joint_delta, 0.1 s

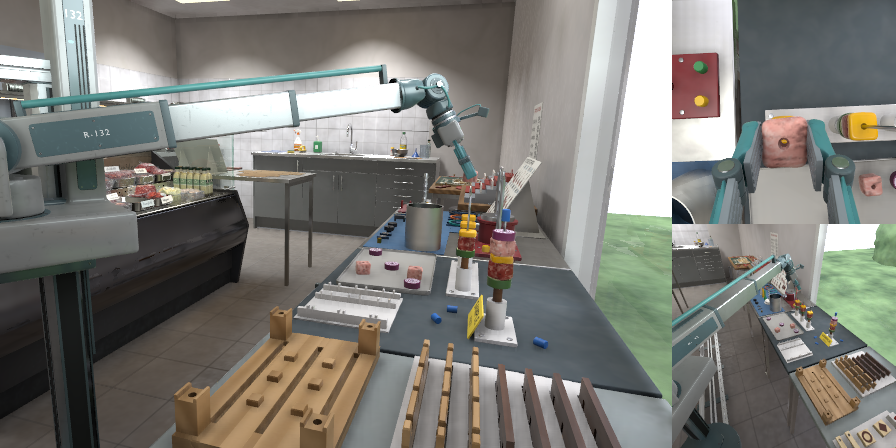R joints -68 99 246 246 -19 -76 -141, 500 928 1077, 43 24 -87, 49 -87 0, 32. Torso joints 632. Base. Camera 1110 -117 1167, -71 67 -20, 68 73 3

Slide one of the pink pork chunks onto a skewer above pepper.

R502499501501500505499495 B500500500
